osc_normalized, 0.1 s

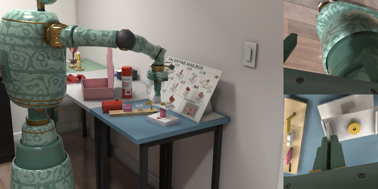R 518 -381 922, 0 0 -100, 11 -99 0, 3. L 140 158 703, 0 0 -100, 0 -100 0, 110. Base. Camera -628 -1951 1484, 53 80 -28, 83 -55 0

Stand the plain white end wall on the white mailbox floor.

[-0.002, 0.001, -0.010, 0.000, 0.000, 0.000, 1.00, 0.000, 0.000, 0.000, 0.000, 0.000, 0.000, -1.00, 0.000, 0.000, 0.000]
